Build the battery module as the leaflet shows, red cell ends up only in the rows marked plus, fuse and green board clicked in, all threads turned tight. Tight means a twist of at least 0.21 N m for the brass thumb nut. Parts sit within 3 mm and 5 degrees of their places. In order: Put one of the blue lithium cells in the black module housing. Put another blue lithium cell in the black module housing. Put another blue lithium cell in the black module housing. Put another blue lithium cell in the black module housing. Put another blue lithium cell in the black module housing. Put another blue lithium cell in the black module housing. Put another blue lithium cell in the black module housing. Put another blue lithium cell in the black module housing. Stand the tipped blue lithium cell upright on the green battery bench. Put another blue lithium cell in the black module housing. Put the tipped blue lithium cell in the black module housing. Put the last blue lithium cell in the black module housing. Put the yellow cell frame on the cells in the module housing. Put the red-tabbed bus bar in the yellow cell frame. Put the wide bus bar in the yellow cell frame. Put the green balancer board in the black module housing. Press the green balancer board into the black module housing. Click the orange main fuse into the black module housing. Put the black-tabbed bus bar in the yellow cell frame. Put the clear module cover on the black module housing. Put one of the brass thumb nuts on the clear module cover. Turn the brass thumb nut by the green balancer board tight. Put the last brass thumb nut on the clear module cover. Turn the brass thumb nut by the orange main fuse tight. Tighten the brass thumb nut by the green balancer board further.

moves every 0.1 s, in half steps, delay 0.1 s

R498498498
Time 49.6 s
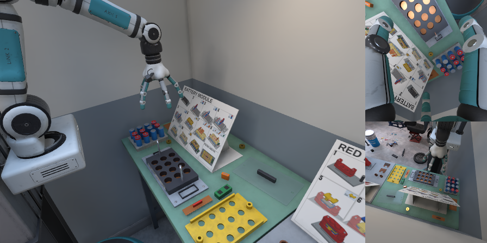C529 R466580447500600500452500588158t500410647i585472647m553573647r447573647l415472647e389474398

Ri502499499l498499499
Ri510497495l490497495
R500498496i519494489l481494489
Ri518494489l482494489
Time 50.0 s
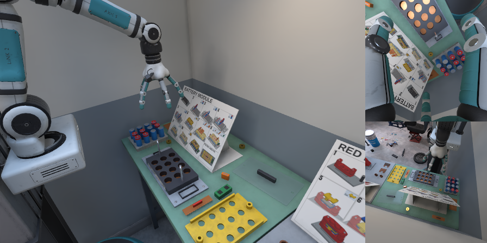C529 R466580447500600500452500588158t500410647i594469642m553573647r447573647l406469642e389474398

Ri516495489l484495489
Ri512496491l488496491
hold
hold
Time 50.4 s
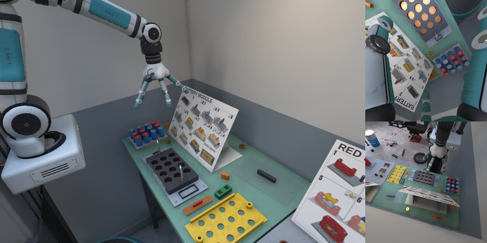C529 R467580447500600500452500588158t500410647i611464631m553573647r447573647l389464631e389474398

R498500500
R493512513500506500500t500504500m498497500r502497500
R487524531500512500500t500507500m496494500r504494500
R483534547500518500500t500510500m494492500r506492500
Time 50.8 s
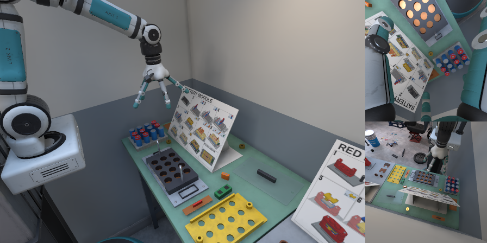C529 R466582449500600500454500589158t500412647i613463629m551571647r449571647l387463629e389474398

R480540556502520500500t500510500m494492500r506492500
R478546560502520500500t500509500m494492500r506492500
R478546560502522500500t500507500m494492500r506492500
R478544560500522500500t500505500m494491500r506491500
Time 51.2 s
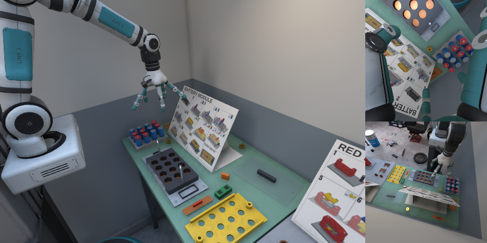C529 R462591462500600500468500595134t500425647i613463629m544560647r456560647l387463629e394476405

R478544558500522500500t500505500m494491500r506491500
R478544558502522498500t500506500m494491500r506491500
R478546558502522498500t500507500m493491500r507491500
R478544560502522500500t500508500m493491500r507491500
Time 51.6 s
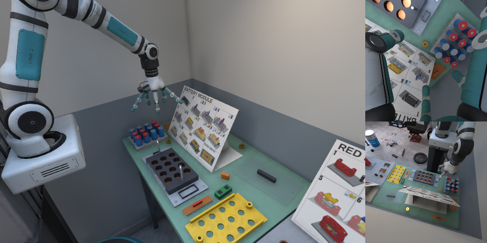C529 R457602478500600499487501599109t500433647i613463629m536548647r464548647l387463629e400481416

R478546560502520500500t500508500m493491500r507491500
R478546558502520500500t500508500m493491500r507491500
R478544558502522500500t500508500m493491500r507491500
R480544558502522500500t500509500m493490500r507490500
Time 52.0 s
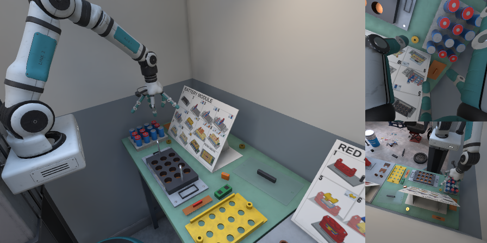C529 R452613491500600500503500600084t500443647i613463629m527538647r473538647l387463629e403487427

R480542554502520500500t500510500m493490500r507490500
R483534545502516500500t500510500m493490500r507490500
R487524531502512500500t500511500m497495500r504495500
R492512515t500511499m497496499r503496499
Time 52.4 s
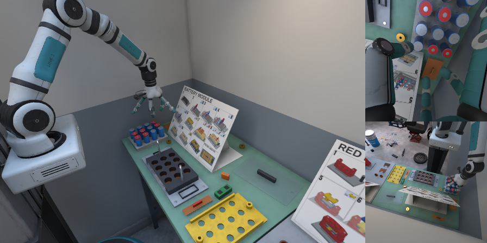C529 R449621502500600500516500599058t500456647i613463629m520527647r480527647l387463629e405493436

Rt500511499
Rt500506500
Rt500504500
Rt500501500
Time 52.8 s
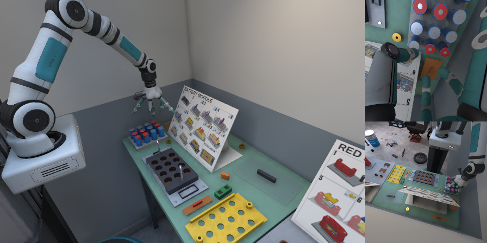C529 R449621502500600500516500599049t500466647i613463629m518525646r482526646l387463629e405494436

Rt500507498i499501501m496494498r504494498l501501501
R498498496t500501500i500500499m500499500r500499500l500500499
R499496494t500502500i500500499m499499500r501499500l500500499
Rt500499501m502502501r498502501
Rm501502501r499502501
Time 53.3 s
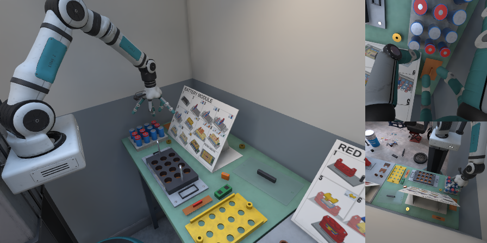C529 R448621502500600500516500599043t500469646i612464629m517523646r483523646l388464629e405494436

Ri500500501l500500501
hold
R495508506i500500501l500500501
R486524519
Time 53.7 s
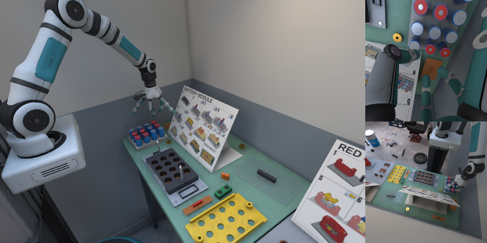C529 R448621502500600500516500599046t500469646i613463629m518525647r482525647l387463629e405494436

R477544532
R469560543500500498500i501500499l499500499
R469560545
R474548536
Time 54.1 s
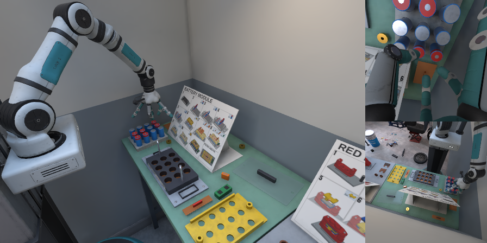C529 R443634512500600500516500599046t500469646i612464630m518525647r482525647l388464630e406502446

R484528520500502500500i502499498l498499498
R493510505
R498500498
Ri500500499l500500499
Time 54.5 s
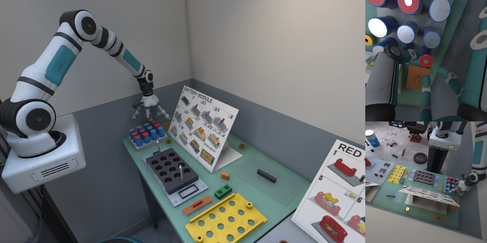C529 R441638515500600499517501599046t500469646i613463629m518525647r482525647l387463629e406505449

hold
R500506498502498500500t500503500m498497500r502497500
R500520498t500505500m497496500r503496500
R500528496i501500500m497496500r503496500l499500500
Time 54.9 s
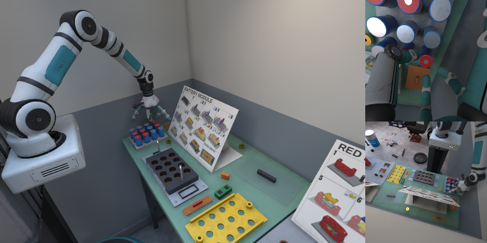C529 R441640515500600500516500599041t500471647i612464629m517523647r483523647l388464629e406506449

R500526496t500505500m497495500r503495500
R500516498t500505500m497496500r503495500
Rt500505500m497495500r503495500
Rt500505500m496495500r504495500
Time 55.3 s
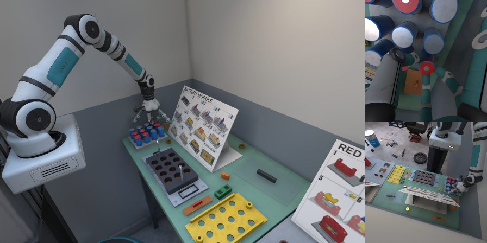C529 R441644515500600500516500599030t500477647i613463629m514519647r486518647l387463629e407509451

R498498496t500503498m498497498r502497498
Rt500509495i497501502m494493495r506493495l503501502
Rt500516490i494502505m491488491r509488491l506502505
Rt500518490i494502505m490487491r510487491l506502505
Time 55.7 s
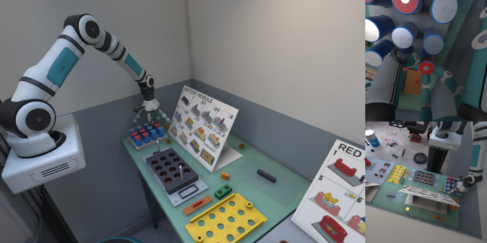C529 R441644515500600500516500599027t500478646i611464631m513517647r487517647l389464631e407509451

Ri494502505l506502505
R500494498i494502505l506502505
Ri494502505l506502505
R500482498i494502504l506502504
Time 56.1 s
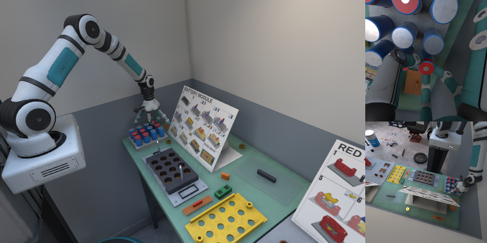C529 R441644515500600500516500599026t500479646i603467637m513517646r487516646l397467637e407509451

R498464496i494502504l506502504
R498442496502506500500i494502504l506502504
R499424494502516500500i494502503l506502503
R499422486502524500500
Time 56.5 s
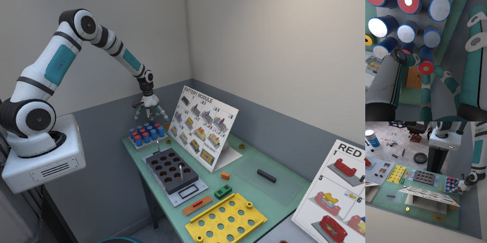C529 R441635514500600501519499598026t500479646i597469642m513517646r487516646l403469642e406505448

R502432478502528502500
R510450463500532502500i496501502l504501502
R520464442500538502500
R528478421500544500500
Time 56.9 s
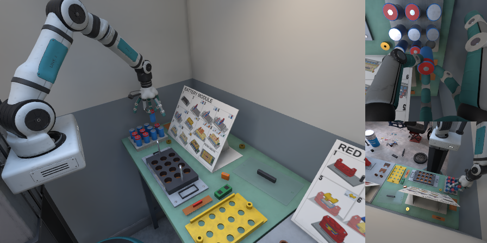C529 R443622507500600502544499590026t500479646i591471644m513517646r487516646l409471644e403494438

R536488407500546500500
R539496399498548500500
R541500400498548500500
R541502400500546500500
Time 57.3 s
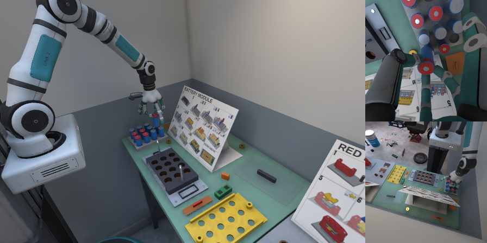C529 R451621486500600502573499568026t500479646i590471645m513517646r487516646l410471645e405488427

R539504399500546500500
R537506397498546500500
R537506397498546500500
R533510399498548500500
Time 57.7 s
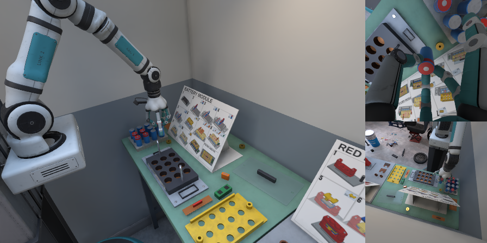C529 R459623464500600502592499539026t500479646i590471645m513517646r487516646l410471645e408485418

R527514398498550500500
R516520407498550500500
R500528422500550500500
R490530443500544500500
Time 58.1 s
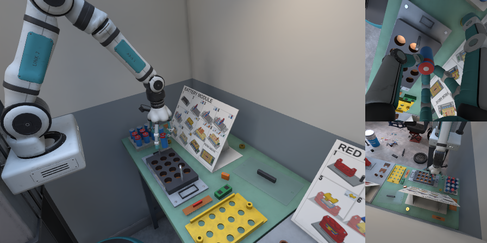C529 R463628445500600501600500502026t500479646i590471645m513517646r487516646l410471645e410484411

R484528460498534500500
R486520476498522500500
R493508489500510500500
hold
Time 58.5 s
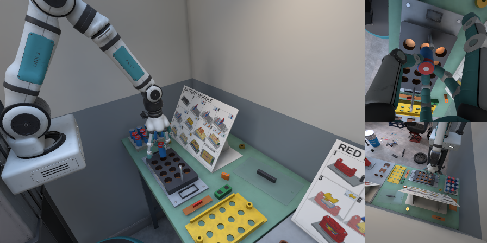C529 R460632440500600501599500484026t500479646i590471645m513517646r487516646l410471645e412485411

R498496498500500500500
hold
hold
R500500498
R498502498
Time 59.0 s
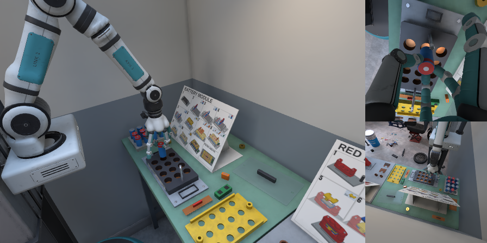C529 R460632440500600501599500484026t500479646i590471645m513517646r487516646l410471645e412484411

R496504498
R496506498
R498508498
R500510498
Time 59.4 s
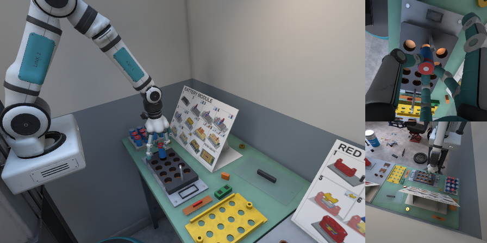C529 R460634440500600500599500484026t500479646i590471645m513517646r487516646l410471645e413485411

R500510498
R498510498
R498508498
R500508496
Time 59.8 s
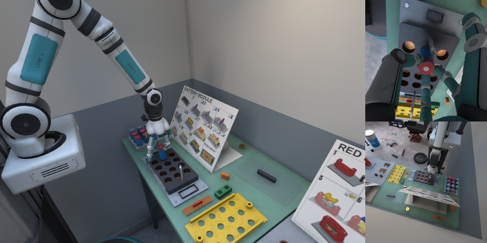C529 R460636440500600500599500484026t500479646i590471645m513517646r487516646l410471645e415486412

R500508496
R498510498
R498510498
R500508498
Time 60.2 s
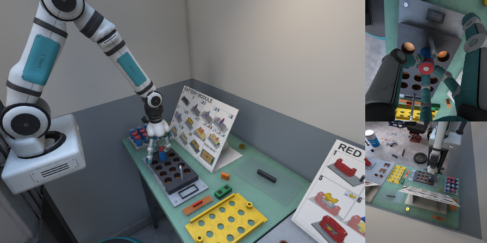C529 R460639440500600500599500484026t500479646i590471645m513517646r488516646l410471645e416488413

R500508498
R498510498
R498510498
R498508498
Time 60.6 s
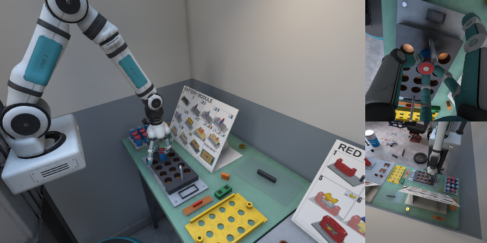C529 R460641440500600500599500484026t500479646i590471645m513517646r488516646l410471645e418489414

R500508498
hold
hold
R498500498t500512494m494491495r507491495
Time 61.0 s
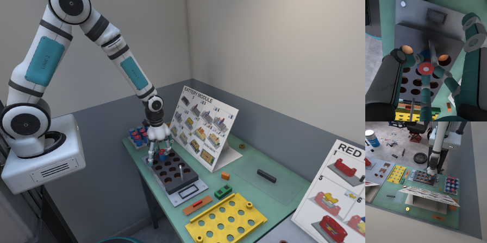C529 R460643440500600501599500484026t500479646i590471645m512517646r488516646l410471645e419490415

R498496498t500504499m498497499r502497499
Rt500499500m500501500r500501500
R498494498
R498478498t500499499m500500499r500500499
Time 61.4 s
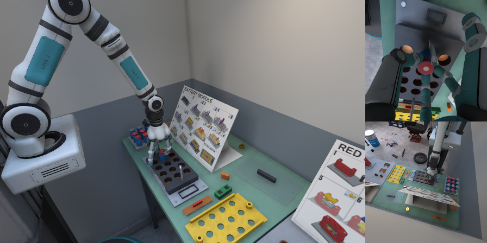C529 R460643440500600500599500484029t500477646i590471645m513518647r487518647l410471645e419490415

R498460500500502500500m500500499r500500499
R489448507500510500500t500497500m502502500r498502500
R478446520500522500500t500493500i510497495m505506500r495507500l490497495
R464454534500538500500t500494501i515495491m504506501l485495491
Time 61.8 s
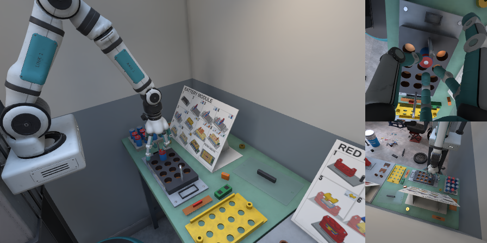C529 R458633442501600500597500476035t500474646i592470644m515520646r485520646l408470644e411484412

R455464548500550500500i517494488r497505500l483494488
R452478553500558500500t500498500i513496490l487496490
R450490553500562502500t500499500i509497493l491497493
R451502549502564502500i505498495m501501500l495498495
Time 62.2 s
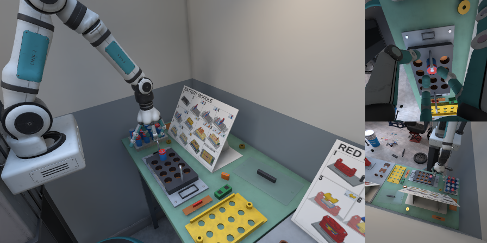C529 R448628454501600499579499439044t500469646i610464632m517524647r482525646l390464632e404482415

R449510547502564500500i503499497l497499497
R449516545502562500500
R449518543502562500500
R449520543500564502500
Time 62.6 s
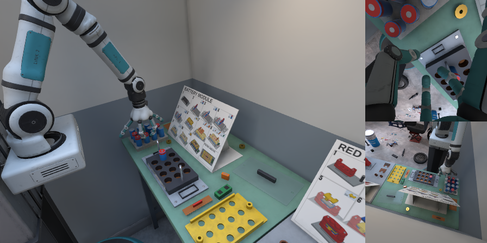C529 R439631463501600500548500412045t500469646i612463629m518525647r482525646l388463629e401483419

R449522543500562502500
R449522541502560500500
R454520537502558500500
R463514530502546500500
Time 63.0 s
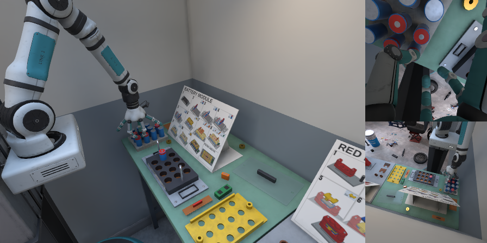C529 R428636473500600499504499400045t500469646i612463629m518525647r482525646l388463629e399486427

R474510521502532500500
R487504509500516500500
R496500500500506500500
hold
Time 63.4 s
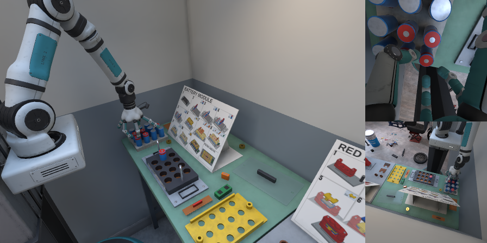C529 R423638477500600499484499401045t500469646i612463629m518525647r482525646l388463629e398488431

hold
R498514498502498502500t500501500m499498500r500499500
R500528500t500505500m497496500r502497500
R500530498m497496500
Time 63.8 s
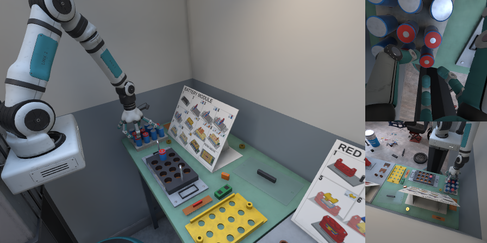C529 R423641477499600500484500401043t500471646i612463629m517523647r482524646l388463629e399489433

R500522498t500505500m497496499r503497500
R498512498t500505500m496496499r503497500
Rt500505500m497496500r503497500
Rt500505500r502496500
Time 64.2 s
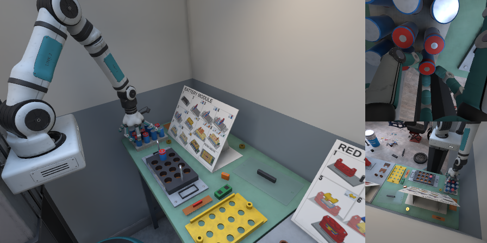C529 R423644477499600500484500401032t500477646i612463629m514520646r485521646l388463629e400491436

Rt500503500m501501500r502496500
Rt500499499r502496500
Rt500504498m497495498r502498499
Rt500511494i496501504m493490495r505493495l504501504
Rt500512495i494502505m493491496l506502505
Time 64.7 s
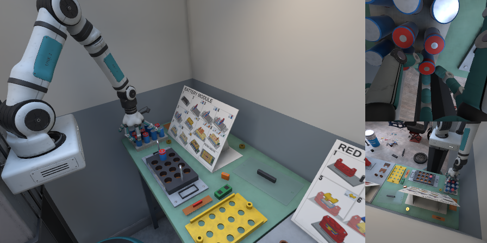C529 R423644477499600500484500401030t500478646i612463629m514519647r487518647l388463629e400491436

R500496498t500513494i494502505m493491495r505492495l506502505
R500492498i494502505m493490495r506492495l506502505
R500478496i494502505l506502505
R501464494i494502504l506502504
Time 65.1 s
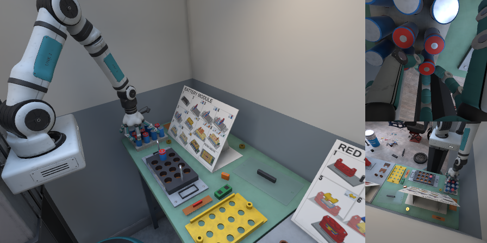C529 R423644477499600500484500401027t500480646i606465635m513518647r487518646l394465635e400491435

R503460488500498500500i494502504l506502504
R510460479500496500500t500513493i494502504m493489494r506491495l506502504
R527464457500490500500t500515492i493502504m492487493r507489494l507502504
R541470434500484500500t500517491i493502504m491486492r508488493l507502504
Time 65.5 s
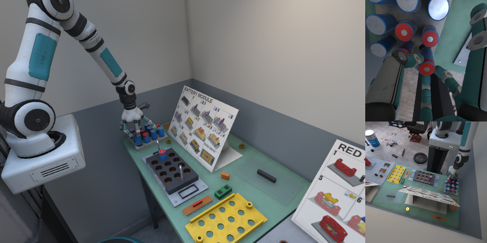C529 R425635474499600500487500401027t500480646i598468640m513518647r487518646l402468640e398485427

R551482417500482500500t500517490i494502503m490485491r509488492l506502503
R554490409500480500500i495502502l505502502
R556498407500480498500l504501502
R556502409500480498500
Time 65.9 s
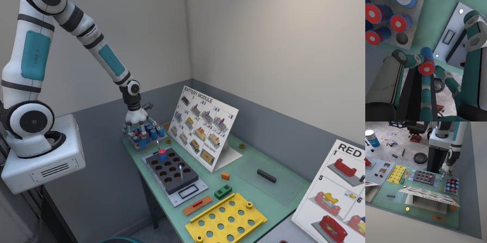C529 R436632457499600501501501400026t500480646i590471644m513518647r487517646l410471644e402482417

R553506411498480500500
R553508417498480500500
R541508432498484498500
R529508451500488498500
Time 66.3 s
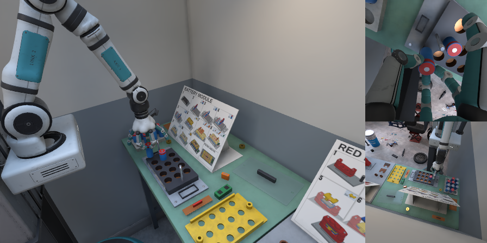C529 R448634439499600501515501401026t500480646i589471645m513518647r487517646l411471645e408482410

R513504473
hold
hold
hold
